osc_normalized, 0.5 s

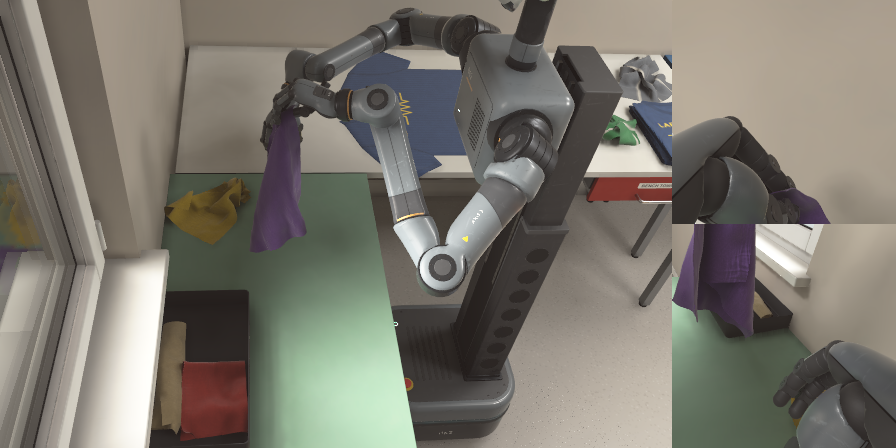R 537 -167 997, -20 26 -95, 79 61 0, 40, tips 17 18 123, 26 75 125, 6 75 125, -15 75 121. L 565 57 1281, 63 -19 -76, -72 23 -66, 0, tips 16 -41 123, 24 -49 125, 6 -49 124, -13 -48 121. Base. Camera 616 1203 2133, -12 -69 -72, -99 9 8

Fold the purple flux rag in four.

[0.170, 0.222, 0.273, 0.296, 0.233, 0.050, 0.16, 0.000, 0.000, 0.000, 0.000, 0.000, 0.000, 0.000, 0.000, 0.000, 0.000, 0.000, 0.000, -0.034, -0.009, 0.003, 0.037, 0.086, -0.344, 1.00, 0.000, 0.000, 0.000, 0.000, 0.000, 0.000, 0.000, 0.000, 0.000, 0.000, 0.000, 0.000, 0.000, 0.000, 0.000]
